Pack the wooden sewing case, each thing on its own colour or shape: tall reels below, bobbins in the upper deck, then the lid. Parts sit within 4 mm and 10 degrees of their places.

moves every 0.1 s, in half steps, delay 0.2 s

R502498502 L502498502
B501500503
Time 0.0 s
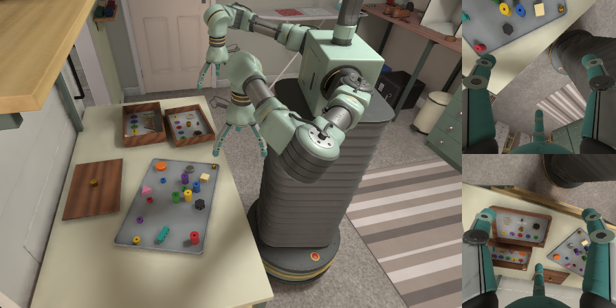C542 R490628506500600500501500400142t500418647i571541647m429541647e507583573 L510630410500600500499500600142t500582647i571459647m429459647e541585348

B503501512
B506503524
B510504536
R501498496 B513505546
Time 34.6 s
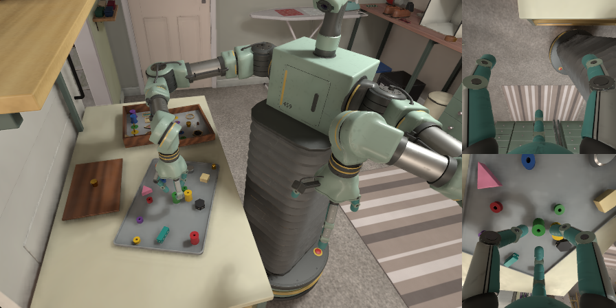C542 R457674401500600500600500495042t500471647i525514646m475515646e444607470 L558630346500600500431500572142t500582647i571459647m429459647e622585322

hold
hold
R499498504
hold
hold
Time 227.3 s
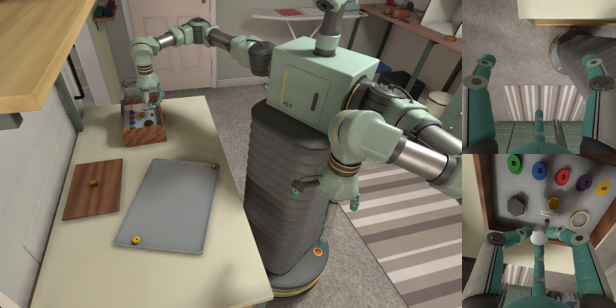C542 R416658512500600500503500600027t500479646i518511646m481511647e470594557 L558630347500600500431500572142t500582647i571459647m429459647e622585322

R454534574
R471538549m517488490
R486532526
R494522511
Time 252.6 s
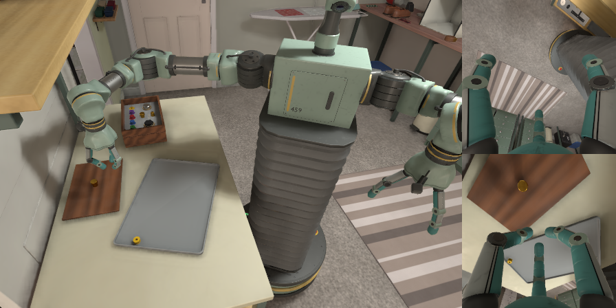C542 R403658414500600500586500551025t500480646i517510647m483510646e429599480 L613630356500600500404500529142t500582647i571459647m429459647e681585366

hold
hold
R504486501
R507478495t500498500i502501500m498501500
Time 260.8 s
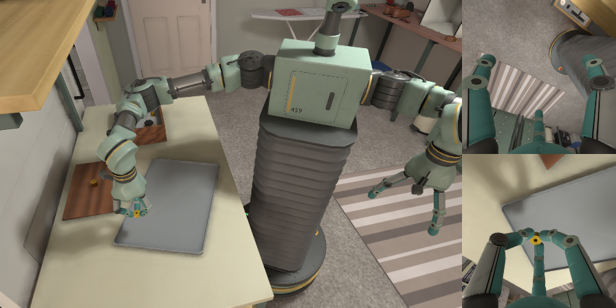C542 R432668378500600500581501558014t500482646i508505646m485509646e432610449 L613630356500600500404500529142t500582647i571459647m429459647e681585366

R460486646500538498500
R460486646500540498500
R460486646500542500500t500508496i493496496
R460486646502542500500
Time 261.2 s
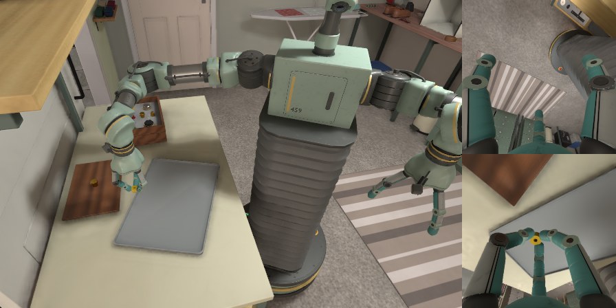C542 R426665400500600499590500543014t500482646i508504646m485509646e429605471 L613630356500600500404500529142t500582647i571459647m429459647e681585366

R460486646502544500500
R460486646502546500500
R460488646500546500500
R460488646500548500500e547440599
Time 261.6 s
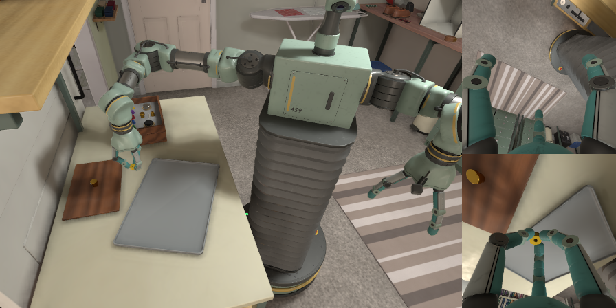C542 R419664423500600500598500520014t500483646i508505646m484509646e432594492 L613630356500600500404500529142t500582647i571459647m429459647e681585366

R460486646500548500500e550448592
R460486646500548500500e551456584
R460488646500546500500e552464578
R460488646500546500500e553468572
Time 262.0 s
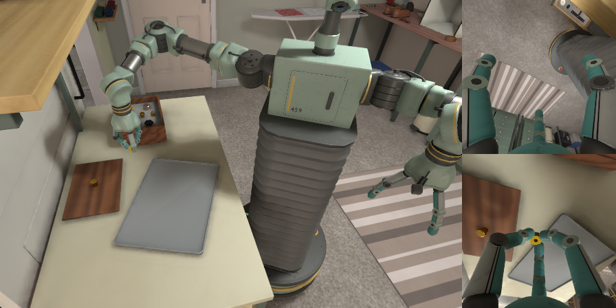C542 R412662446500600500600500494014t500483646i508505646m484509646e439583509 L613630356500600500404500529142t500582647i571459647m429459647e681585366

R460488646500546500500e550476563
R460486646500544500500e547482557
R460486646500542500500e544488550
R460486646500540500500e539492544
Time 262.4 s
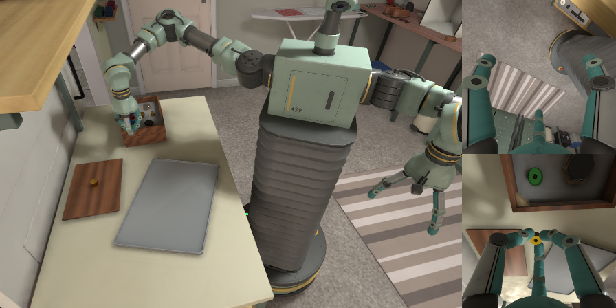C542 R405661469500600500595500469014t500483646i508505646m484509646e448578521 L613630356500600500404500529142t500582647i571459647m429459647e681585366

R462488646500540500500e535494537
R462488646502538500500e530498530
R460488646502534502500
R460490644502530502500
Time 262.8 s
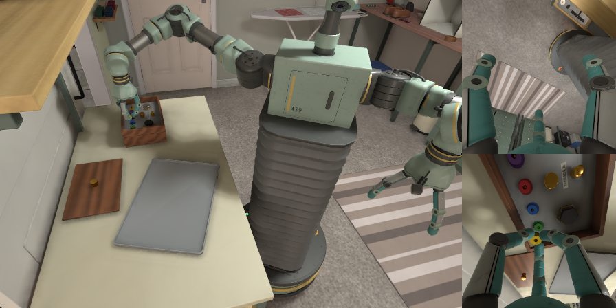C542 R399659492500600499585499448014t500483646i508505646m484509646e454576529 L613630356500600500404500529142t500582647i571459647m429459647e681585366

R461492640500528500500
R467498623500522500500
R475502598500516500500
R486508563
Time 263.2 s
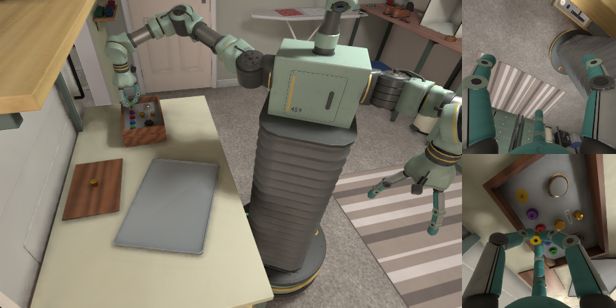C542 R392658515500600499575500434014t500483646i508505646m484509646e457577532 L613630356500600500404500529142t500582647i571459647m429459647e681585366

R493510535i494496497m510494495
R498508516
R501504506
hold
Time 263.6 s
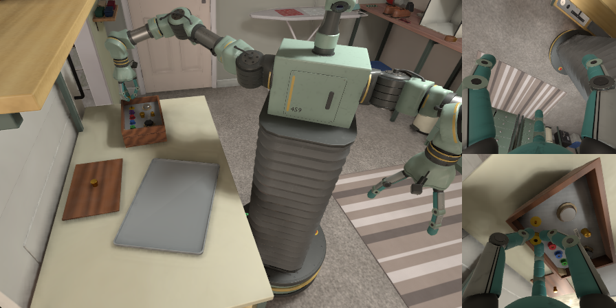C542 R389659528500600499570499429014t500483646i508505646m485509646e456580531 L613630356500600500404500529142t500582647i571459647m429459647e681585366

hold
hold
R503508504
R505518507
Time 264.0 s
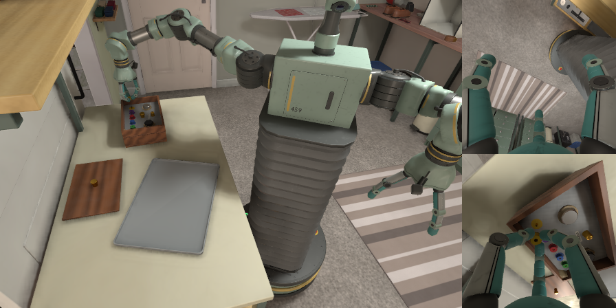C542 R388660528500600499570499428014t500483646i508505646m485510646e456581531 L613630356500600500404500529142t500582647i571459647m429459647e681585366

R505532507
R503536506
R503532504e498524502
R502522502e500520502
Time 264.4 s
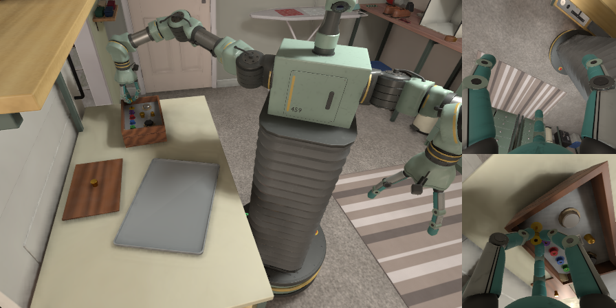C542 R389664529500600499570499429014t500483646i508505646m485510646e456582531 L613630356500600500404500529142t500582647i571459647m429459647e681585366

hold
R502504500
hold
hold
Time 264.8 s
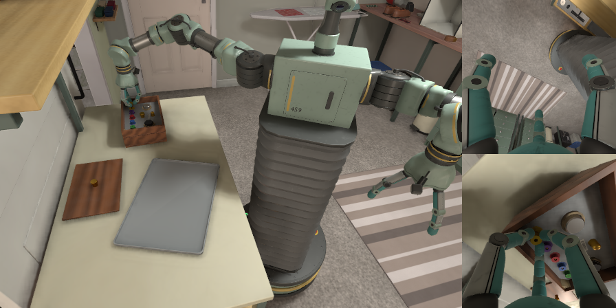C542 R389668529500600499570499429014t500483646i508505646m485510646e455585532 L613630356500600500404500529142t500582647i571459647m429459647e681585366

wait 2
R504500503
R504504503
R504508503
R504510503
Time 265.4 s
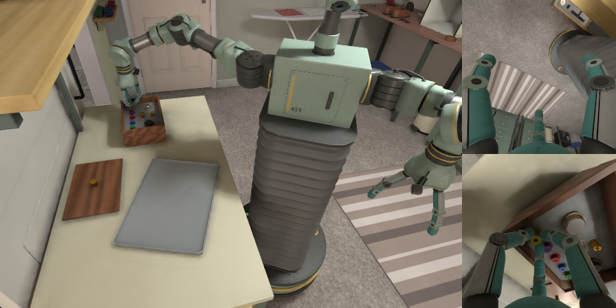C542 R389668529500600499570499429014t500483646i508505646m485510646e455586532 L613630356500600500404500529142t500582647i571459647m429459647e681585366

R502510500t500507498i493497497m509492495
R502510500
R502510500
R502510502
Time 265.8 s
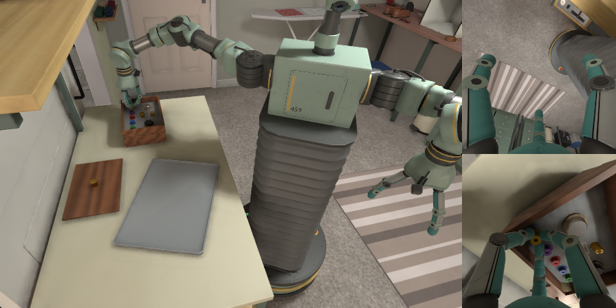C542 R389670529500600499570499429014t500483646i508505646m485510646e455587532 L613630356500600500404500529142t500582647i571459647m429459647e681585366

hold
hold
Rt500508496i492495495m511492494
Rt500509495i491495494m512492493
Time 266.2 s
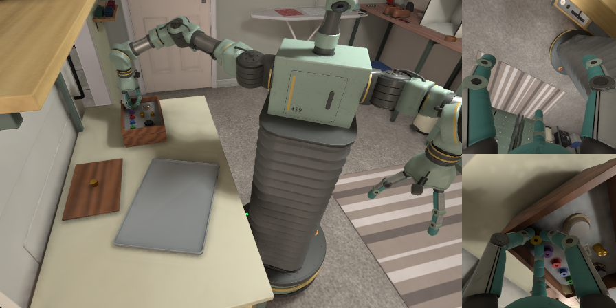C542 R389672529500600499570500429014t500483647i508505647m485509646e455588531 L613630356500600500404500529142t500582647i571459647m429459647e681585366

Rt500510495i489494493m513491492
hold
Ri490494494
hold
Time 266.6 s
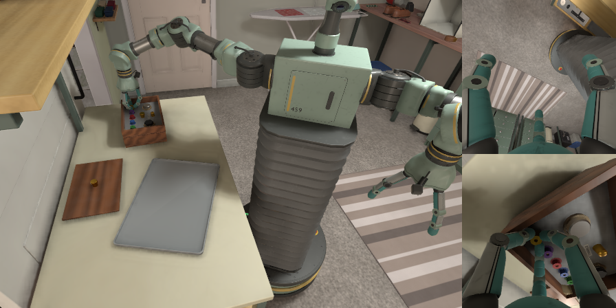C542 R389672529500600500570500429013t500484646i508505646m485510646e455588531 L613630356500600500404500529142t500582647i571459647m429459647e681585366

hold
hold
Rt500505498i495497497m507495497
Rt500499500i499500500m501500500
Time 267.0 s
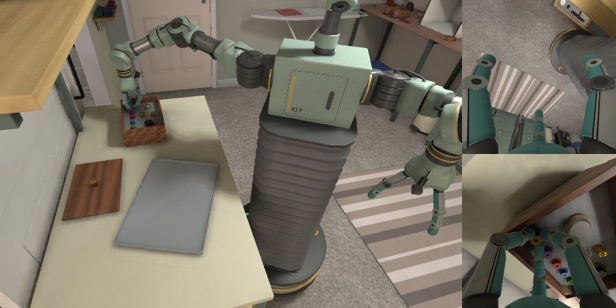C542 R389672529500600500570500429013t500484646i508505646m485510646e455588531 L613630356500600500404500529142t500582647i571459647m429459647e681585366

Rt500498500i501501500m499501500
Rt500497500i502501500m498501500
Rt500496500i503502499m497501499
hold
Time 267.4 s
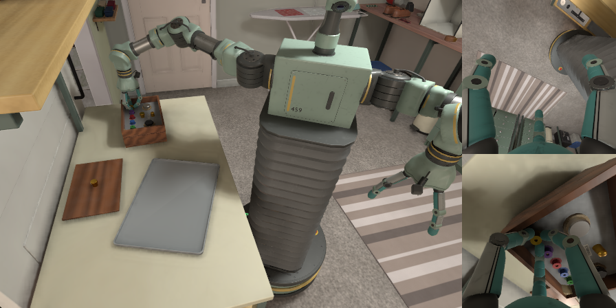C542 R389672529500600500570500429016t500483646i509506647m483511646e455588531 L613630356500600500404500529142t500582647i571459647m429459647e681585366

Rt500495501i502501500m499500500
Rt500495501m502499500
R503498506t500494501
R503496506
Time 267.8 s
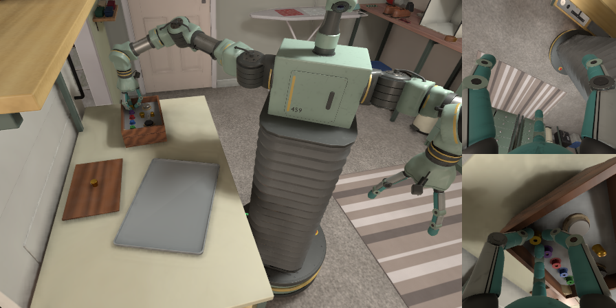C542 R389672529500600500570500429021t500482645i511508646m481512646e455588531 L613630356500600500404500529142t500582647i571459647m429459647e681585366

R503490506500502500500t500494501
R501486506
R501476506
R501466504t500496502
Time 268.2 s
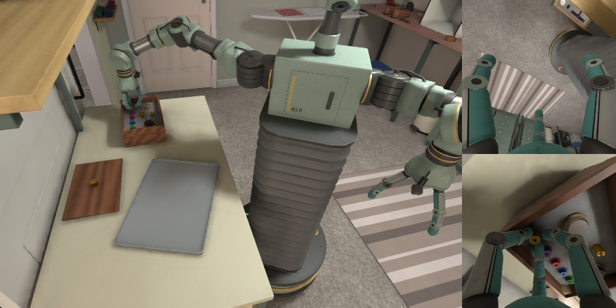C542 R389671529500600500570500429021t500479645i512508646m483511646e455588532 L613630356500600500404500529142t500582647i571459647m429459647e681585366

R503456494t500490501i511506500m495503500
R501450478t500492501m494503501
R500450452t500499500
R498456421t500504500
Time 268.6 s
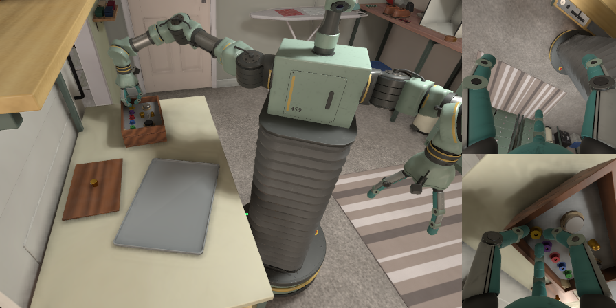C542 R389666529500600500570500428031t500471647i516510646m481512646e455585532 L613630356500600500404500529142t500582647i571459647m429459647e681585366

R496468393e483478476
R495480372m499500500e474490468
R494490364e467500461
R493494358e460504452
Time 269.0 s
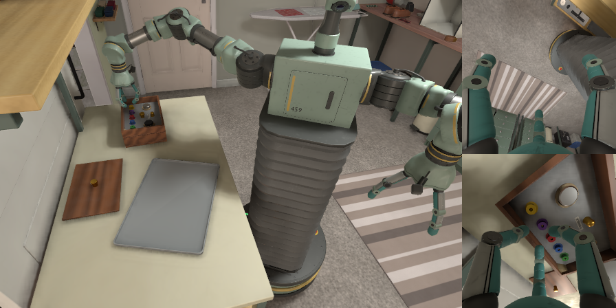C542 R388660516500600500569500428037t500473647i522514646m478514646e454580530 L613630356500600500404500529142t500582647i571459647m429459647e681585366

R493498358e459508448
R493498356e455512442
R495500356e452516435
R495500356e451522429
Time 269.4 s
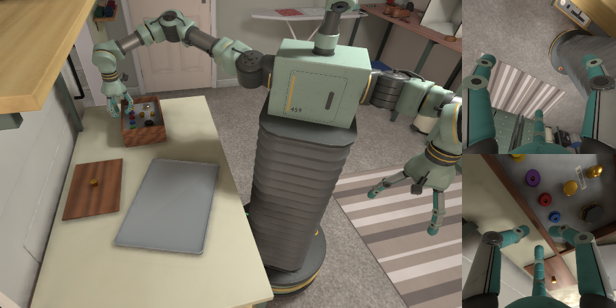C542 R386660493500600500570500428037t500473647i522514646m477514646e449580523 L613630356500600500404500529142t500582647i571459647m429459647e681585366

R495500358e452528425
R495500358e452538421
R493498358e453548415
R493498356
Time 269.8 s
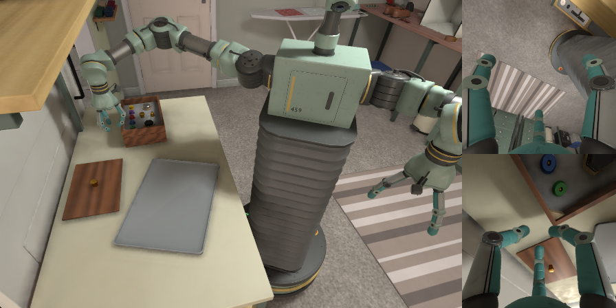C542 R385660470500600500570500428037t500473647i522514646m477514646e441583512 L613630356500600500404500529142t500582647i571459647m429459647e681585366

R493498356
R495500356
R495506360
R496512362
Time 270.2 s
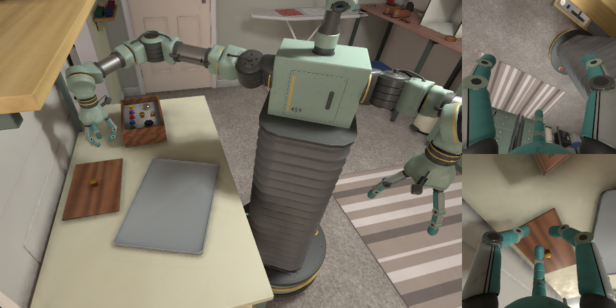C542 R383660447500600500570500428037t500473647i522514646m477514646e434590498 L613630356500600500404500529142t500582647i571459647m429459647e681585366

R496524376
R498536395
R498548421
R501558450
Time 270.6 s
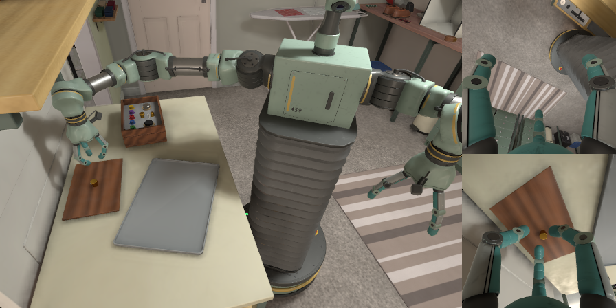C542 R382663426500600500570500428037t500473647i522514646m477514646e429600480 L613630356500600500404500529142t500582647i571459647m429459647e681585366

R500554472
R502542488
R503526496
hold
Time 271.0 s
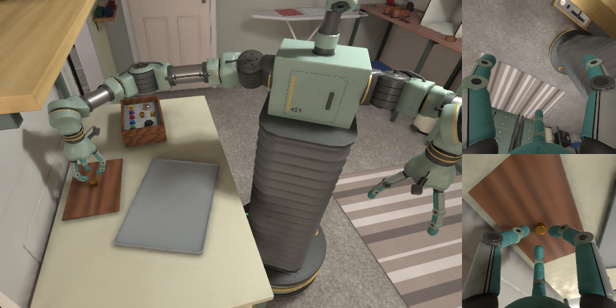C542 R381672417500600500570500428037t500473647i522514646m477514646e429607470 L613630356500600500404500529142t500582647i571459647m429459647e681585366

hold
hold
hold
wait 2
R502498500
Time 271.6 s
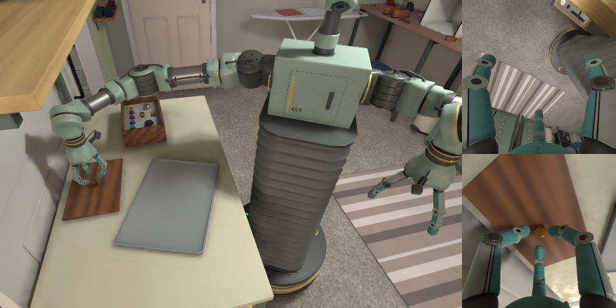C542 R381675417500600500570500428037t500473647i522514646m477514646e429608469 L613630356500600500404500529142t500582647i571459647m429459647e681585366

R504502501
R504506499
R504510499
R504510499
R504512501
R504512503
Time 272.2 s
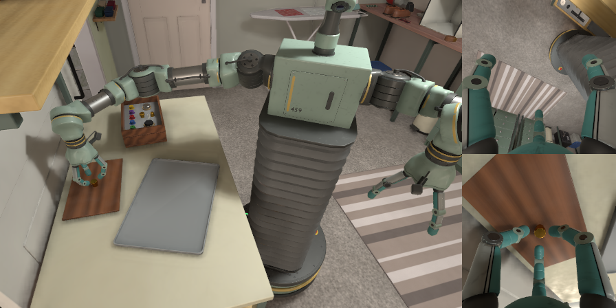C542 R382676416500600500570500428037t500473647i522514646m477514646e429609468 L613630356500600500404500529142t500582647i571459647m429459647e681585366

R504512503
R504510503
R502510500
R502510500
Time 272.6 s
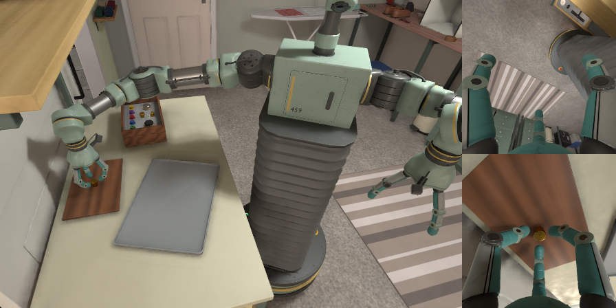C542 R382679416500600500570500428037t500473647i522514646m477514646e430610468 L613630356500600500404500529142t500582647i571459647m429459647e681585366

R502512502
R504510503
R504510503
R504506503
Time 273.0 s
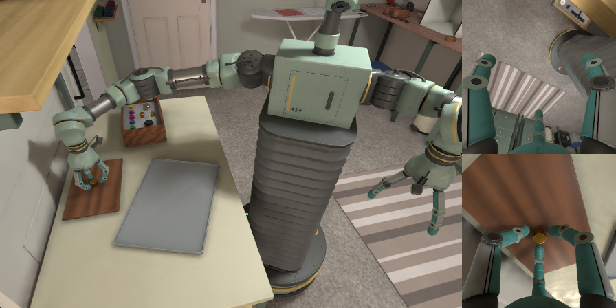C542 R382681416500600500570500428037t500473647i522514646m477514646e430611467 L613630356500600500404500529142t500582647i571459647m429459647e681585366

hold
R502500502
hold
hold
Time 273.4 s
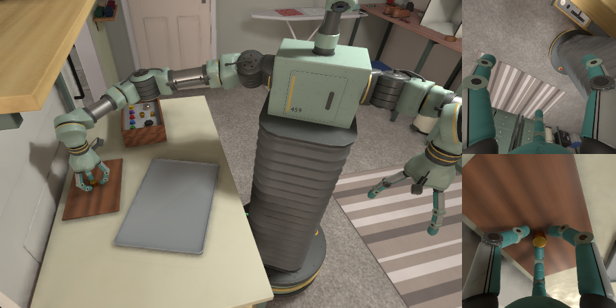C542 R382683416500600500570500428037t500473647i522514646m477514646e430612467 L613630356500600500404500529142t500582647i571459647m429459647e681585366

hold
Rt500505499i498498500m503498500
R504496501t500506499i497498500m504498500
Rt500505500i497498501
Rt500504500i497498500m504498500
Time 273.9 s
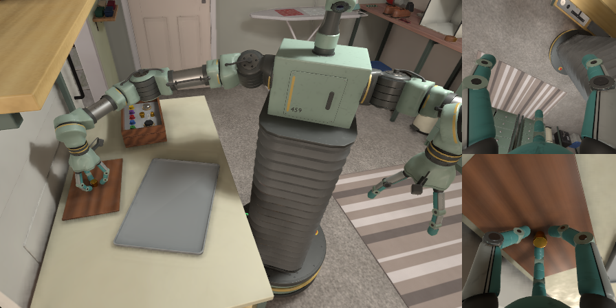C542 R382683416500600500570500428034t500476647i522513646m478513646e430612467 L613630356500600500404500529142t500582647i571459647m429459647e681585366

Rt500504500i496497500m504497500
Rt500505500i496497500m504497500
Rt500504500i496498500m504497500
Rt500504500i496498500m504498500
